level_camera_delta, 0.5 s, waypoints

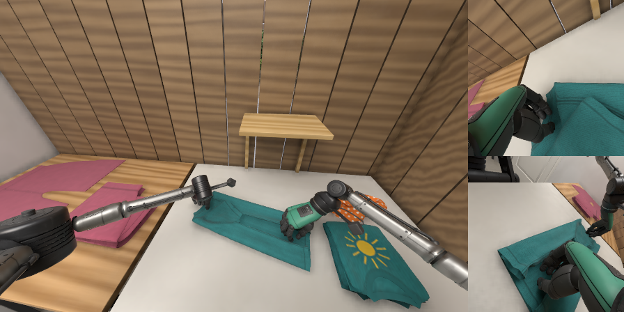R 202 528 307, 0 100 1, -100 0 -9, 12, tips 15 34 124, 21 59 125, 3 61 125, -13 61 122, -28 63 109. L -125 529 451, -1 100 0, 34 0 -94, 12, tips 15 -33 125, 21 -60 125, 4 -60 125, -12 -61 122, -28 -63 110. Base. Camera 1344, -1 54 84, 100 1 0

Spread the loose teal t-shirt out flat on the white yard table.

R483504458499528501502t501500500i500503500m501501500r500500500l500500500 L526503533500528500502t500499500i500498501m500498500r500500500l500500500 B500500500
